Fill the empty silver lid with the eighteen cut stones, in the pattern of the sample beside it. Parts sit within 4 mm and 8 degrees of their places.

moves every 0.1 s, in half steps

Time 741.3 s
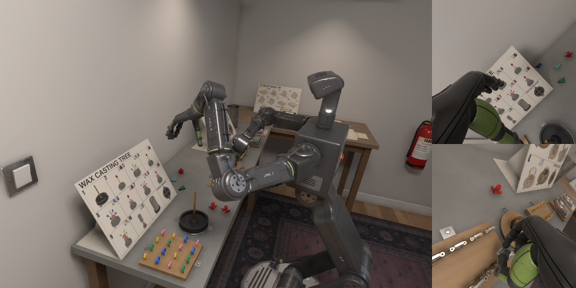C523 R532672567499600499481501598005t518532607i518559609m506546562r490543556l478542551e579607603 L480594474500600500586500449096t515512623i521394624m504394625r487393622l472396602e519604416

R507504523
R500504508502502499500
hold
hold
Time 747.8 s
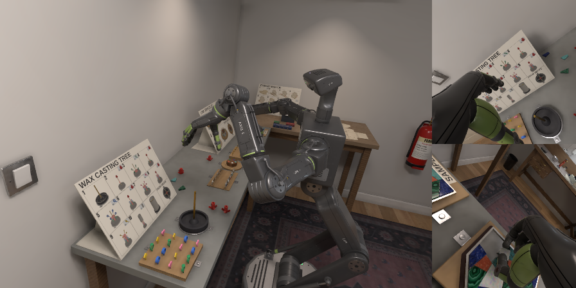C523 R587677694500600500600500493005t518532607i518559609m506546562r490543556l478542551e618604654 L495594464500600500595500468096t515512623i521394624m504394625r487393622l472396602e546604415

R498500494
hold
R501502496
hold
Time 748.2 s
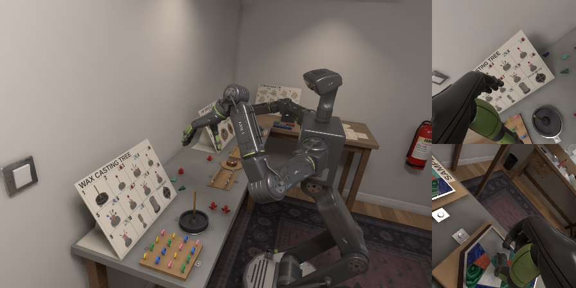C523 R586677693500600500600500493005t518532607i518559609m506546562r490543556l478542551e618604654 L495594464500600500595500468096t515512623i521394624m504394625r487393622l472396602e546604415

hold
R500500500500502500500
R501500502500504500500t500505497i501494497
Rt500502499i500498499
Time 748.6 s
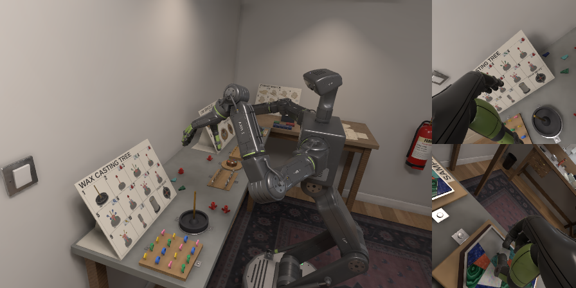C523 R586677694500600500600500492005t518532607i518559609m506546562r490543556l478542551e618604654 L495594464500600500595500468096t515512623i521394624m504394625r487393622l472396602e546604415

R499502498t500499500i500501500
Rt500496500i500503500
Rt500495501i499504500
Rt500499500i499505500m500499504r500500503l501498502
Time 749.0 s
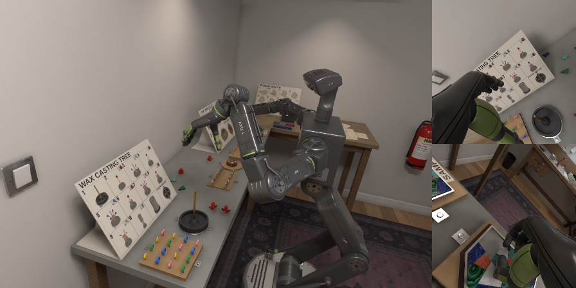C523 R586677694500600500600500492009t518529607i518561609m506546562r490543556l478542551e618604654 L495594464500600500595500468096t515512623i521394624m504394625r487393622l472396602e546604415

Ri500503499m500499506r500499504l501497503
Rt500502499i500501499m500500506r500498507l501498505
Rm500500506
Rm500499505r500501503l500500503
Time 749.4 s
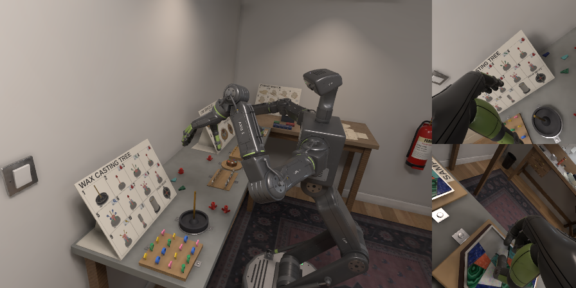C523 R586677694500600500600500492009t518530607i518564608m506545570r490541563l479539556e618604654 L495594464500600500595500468096t515512623i521394624m504394625r487393622l472396602e546604415

Rm500499504r500500502
Rr500500502l500500502
hold
R501498498t499494500i499506500m500500501r500499501l501500502
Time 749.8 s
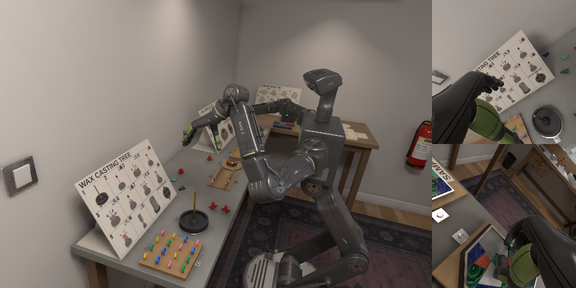C523 R586677693500600500600500492009t518530607i518564608m507544574r490541565l478539558e618604654 L495594464500600500595500468096t515512623i521394624m504394625r487393622l472396602e546604415

R495488491501494502500t499492501i499507500r500499501
R486478479501486502500l500500501
R470478454502474499500t500497500
R453486432502462499500t500499499e499474498
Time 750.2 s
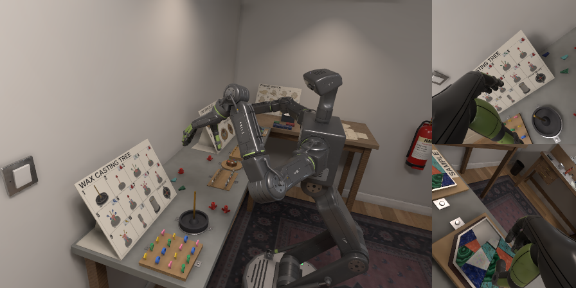C523 R581673686500600501600500507019t517523607i517571608m507544574r490540566l478539560e620602655 L496594464500600500595500468096t515512623i521394624m504394625r487393622l472396602e546604415

R440492415502452499500
R433496405504446499500
R429500400504444501500
R430502402502446501500
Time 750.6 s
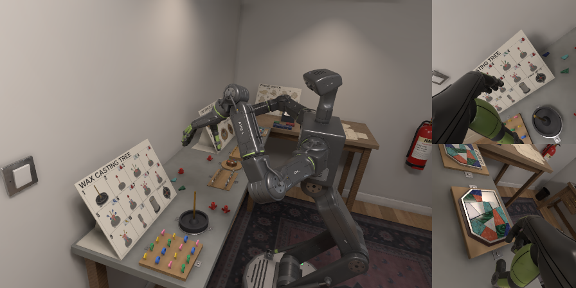C523 R565672666499600503589500546020t517523606i517571608m507544574r490540566l478539560e615598653 L495594464500600500595500468096t515512623i521394624m504394625r487393622l472396602e546604416

R431502403501446502500e449482481
R430500402501444502500
R432500401502444501500
R432502401501446502500
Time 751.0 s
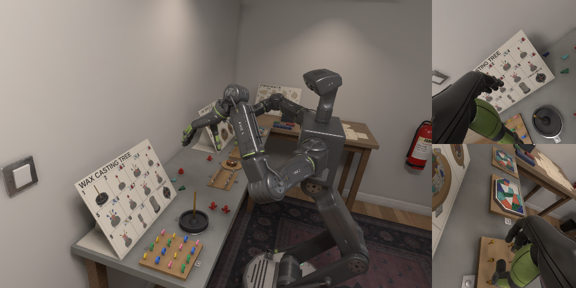C523 R550672644497600503561499579020t517523606i517571608m507544574r490540566l478539560e602596648 L495594464500600500595500468096t515512623i521394624m504394625r487393622l472396602e546604416

R432502403501446502500e438486464
R431502403501444504500
R431500403501444504500
R433502405499446502500
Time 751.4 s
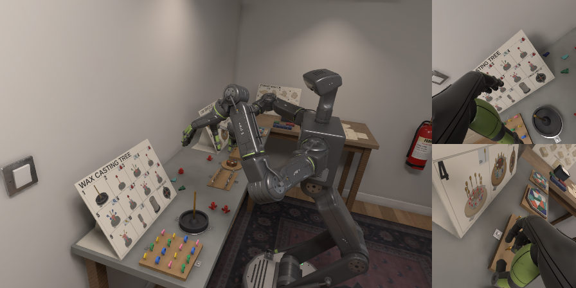C523 R534672622494600502523500597020t517523606i517571608m507544574r490540566l478539560e588595639 L495594464500600500595500468096t515512623i521394624m504394625r487393622l472396602e546604416

R433502405499446504500e447490453
R431500403499444504500e448488448
R431500405501444504500e455492451
R431502405499444504500e459498451
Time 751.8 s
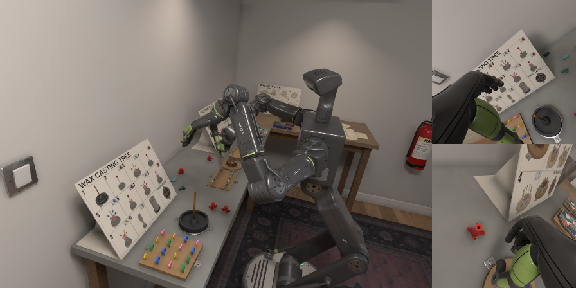C523 R518672600492600499481500598020t517523606i517571608m507544574r490540566l478539560e576594628 L495594464500600500595500468096t515512623i521394624m504394625r487393622l472396602e546604415

R433500405499446502500e463498452
R432500407499446502500e465498450
R432502407499444504500e470500453
R432502409497446505500e472504452
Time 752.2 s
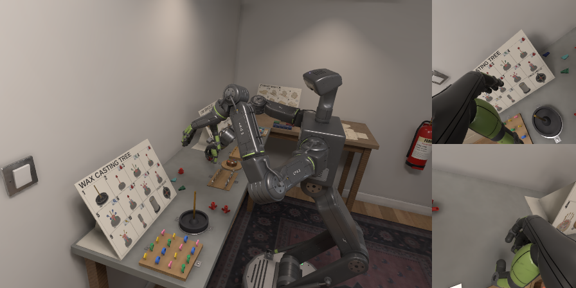C523 R502673579492600494442500581020t517523606i517571608m507544574r490540566l478539560e568595617 L495594464500600500595500468096t515512623i521394624m504394625r487393622l472396602e546604415

R438500416497452503500e477504457
R447498430497458503500e481506462
R460500449499468502500
R474502466499478502500
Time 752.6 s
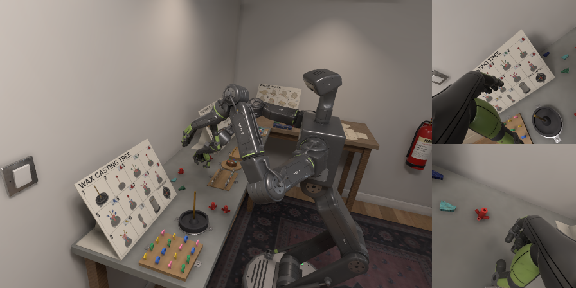C523 R492672564493599491421500561020t517523606i517571608m507544574r490540566l478539560e563597608 L495594464500600500595500468096t515512623i521394624m504394625r487393622l472396602e546604416

R489500484
R499500498499498502500
hold
hold
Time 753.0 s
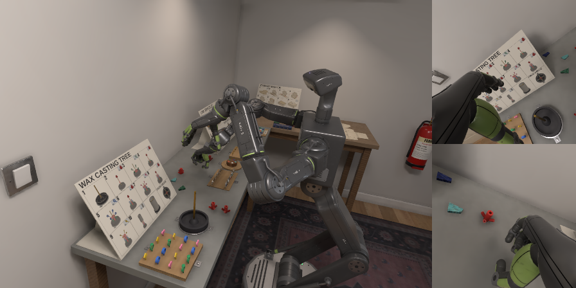C523 R491672563493599490419500559020t517523606i517571608m507544574r490540566l478539560e563597607 L495594464500600500595500468096t515512623i521394624m504394625r487393622l472396602e546604416

hold
hold
R503500503
hold
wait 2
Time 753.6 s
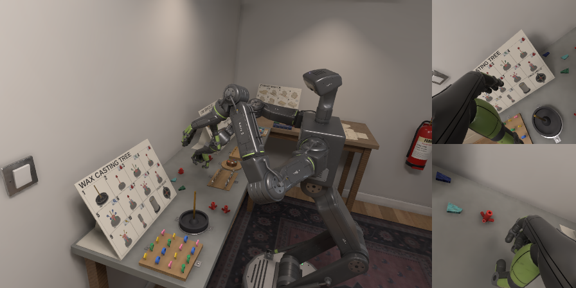C523 R491672563493599490419500559020t517523606i517571608m507544574r490540566l478539560e563597607 L495594464500600500595500468096t515512623i521394624m504394625r487393622l472396602e546604416

B500504500
B500514500
B499527500
B498536501
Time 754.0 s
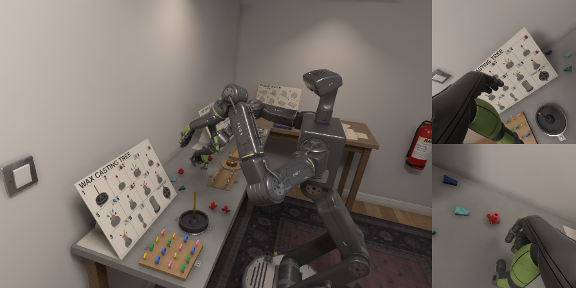C523 R489672557492599490420500559020t517523606i517571608m507544574r490540566l478539560e561597601 L493593458500600499595500468096t515512623i521394624m504394625r487393622l472396602e544604410

B498539501
B499535502
B500525501
hold
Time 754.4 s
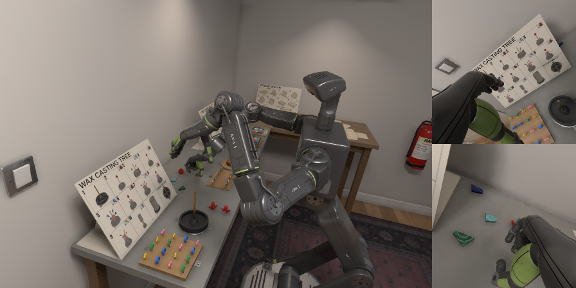C523 R484672541493599491419500559020t517523606i517571608m507544574r490540566l478539560e557597587 L489595442500600501595500469096t515512623i521394624m504394625r487393622l472396602e540604396

hold
hold
hold
R498500486
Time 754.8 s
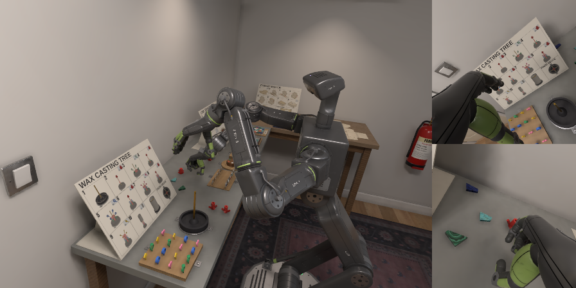C523 R485672544492599490419500559020t517523606i517571608m507544574r490540566l478539560e557597588 L490594445500600500595500469096t515512623i521394624m504394625r487393622l472396602e540604396

hold
hold
hold
hold
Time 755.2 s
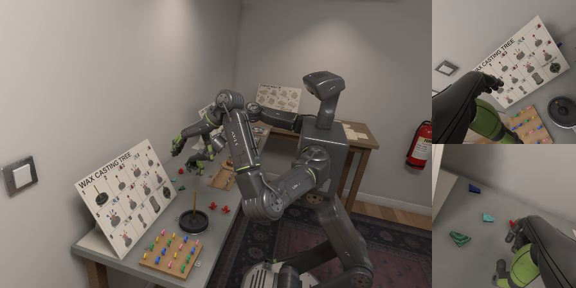C523 R484672543493599490419500559020t517523606i517571608m507544574r490540566l478539560e557597587 L489594444500600500595500469096t515512623i521394624m504394625r487393622l472396602e540604396

hold
R494500485500494500500
R481500470500488500500
R470502454500482500500
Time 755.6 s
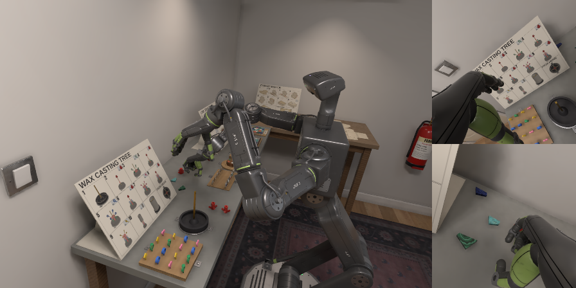C523 R481672539494599490416500554020t517523606i517571608m507544574r490540566l478539560e556598585 L489594444500600500595500469096t515512623i521394624m504394625r487393622l472396602e541604396

R464506446500476500500
R465520450501474502500
R472534460501474502500
R486538479498480501500e496540485
